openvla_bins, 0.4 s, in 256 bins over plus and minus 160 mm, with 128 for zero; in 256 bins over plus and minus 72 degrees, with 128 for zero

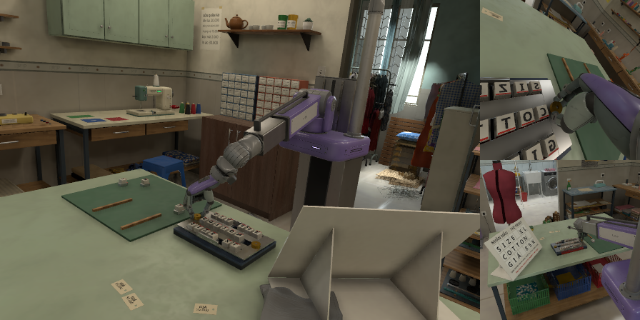R -137 176 1076, -8 96 26, -99 -6 -10, 17, tips 14 32 121, 24 64 123, 6 63 122, -8 28 67, -16 30 58. Base. Camera 518, 8 -96 -27

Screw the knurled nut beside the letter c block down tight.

128 128 128 128 128 128 5 128 125 130 128 130 129 128 131 129 128 128 127 128 128 128 128 128 128
